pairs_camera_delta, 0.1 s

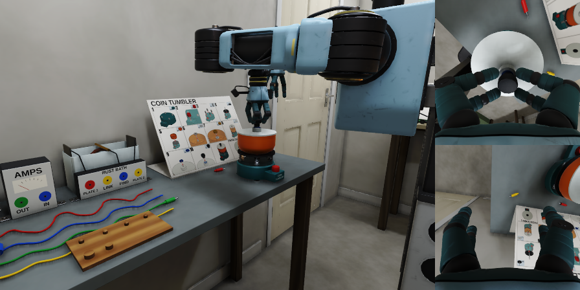R 239 -211 1082, 1 97 23, -62 19 -77, 112, tips 19 -66 131, 19 66 131, -19 66 131, -19 -66 131. L 137 -68 888, 1 97 24, -13 -23 96, 21, tips 19 19 109, 19 -19 109, -19 -18 109, -19 19 109. Base. Camera 321, -1 -97 -23

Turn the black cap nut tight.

R: position x=+0 y=+0 z=+0 rotation rx=+0.1 ry=+0.0 rz=-0.1 | L: position x=+0 y=-1 z=+0 rotation rx=-0.3 ry=-36.5 rz=-8.7 grip=+1 thumb thumb_x=+0 thumb_y=+0 thumb_z=+0 index index_x=+0 index_y=-1 index_z=+0 middle middle_x=+0 middle_y=+0 middle_z=+0 ring ring_x=+0 ring_y=+0 ring_z=+0 | base forward=+0 left=+0 turn_left=+0.0
